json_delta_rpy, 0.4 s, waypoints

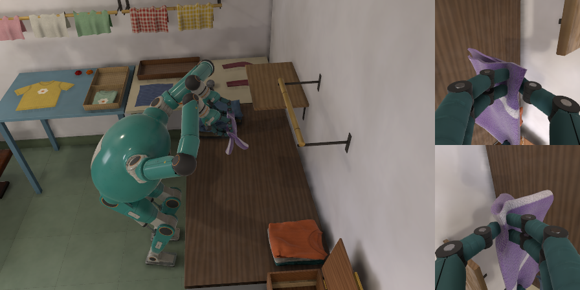R 483 -75 1108, 65 5 -75, -76 1 -66, 4, tips 0 -16 145, 12 6 145, -12 5 146. L 473 68 1107, 66 4 -75, 76 -2 66, 5, tips 0 17 145, 12 -5 145, -12 -6 145. Base. Camera 580 -1342 2170, -9 74 -67, 100 7 -5

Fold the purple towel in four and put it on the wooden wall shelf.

{"right": {"position": {"x": 0.0, "y": 0.0, "z": 2.0}, "rotation": {"roll": 0.0, "pitch": -0.1, "yaw": 0.0}, "grip": 0.00, "thumb": {"thumb_x": 0.0, "thumb_y": 16.2, "thumb_z": -7.1}, "index": {"index_x": 0.0, "index_y": -10.7, "index_z": -4.9}, "middle": {"middle_x": 0.0, "middle_y": -11.5, "middle_z": -5.1}}, "left": {"position": {"x": 0.0, "y": 0.0, "z": 3.0}, "rotation": {"roll": 0.0, "pitch": -0.1, "yaw": 0.1}, "grip": 0.00, "thumb": {"thumb_x": 0.0, "thumb_y": -16.7, "thumb_z": -7.6}, "index": {"index_x": 0.0, "index_y": 11.4, "index_z": -5.2}, "middle": {"middle_x": 0.0, "middle_y": 10.8, "middle_z": -5.2}}, "base": {"forward": 0.0, "left": -0.1, "turn_left": 0.0}}
